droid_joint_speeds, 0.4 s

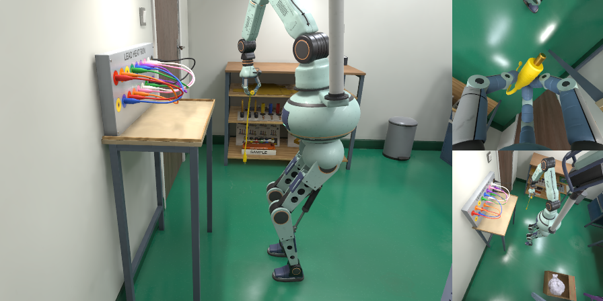R joints 52 33 117 5 30 -65, 222 -339 860, -10 3 -99, 99 14 -9, 12, tips 0 -23 144, 7 7 140, -8 4 141. Torso joints 284. Base. Camera 273 1530 1245, 4 -93 -36, -100 -4 1

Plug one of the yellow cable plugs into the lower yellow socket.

[0.00, 0.00, 0.00, 0.00, 0.00, 0.00, 1.00, 0.000, 0.000, 0.000, 0.000, 0.000, 0.000, 0.000, 0.000, 0.000, 0.000, 0.000, 0.000, 0.000]
